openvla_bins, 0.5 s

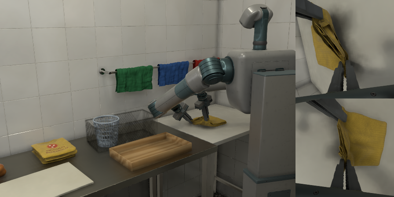R 418 143 2056, 26 84 47, 75 -48 45, 6. L 326 170 2169, 63 54 55, -53 82 -21, 8. Base. Camera 710, -2 -97 -24

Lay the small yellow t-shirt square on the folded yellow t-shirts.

128 128 128 127 128 129 12 130 125 128 123 127 134 14 128 128 128
